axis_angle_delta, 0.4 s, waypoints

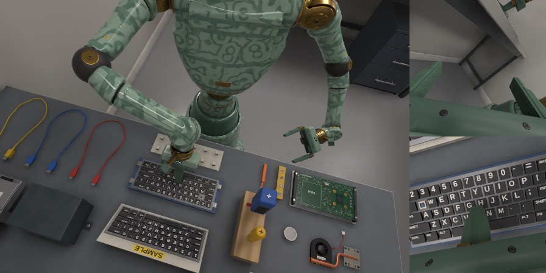R 516 -123 885, 33 -6 -94, -19 -98 0, 0. L 281 331 747, 46 -88 -9, -74 -44 51, 110. Base. Camera 786 -64 1658, -49 2 -87, -8 99 7

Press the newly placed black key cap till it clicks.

right position: -0.1 0.0 -1.1; gripper: 0.0
left position: 0.0 0.0 0.0
base: 0.0 0.0 0.0
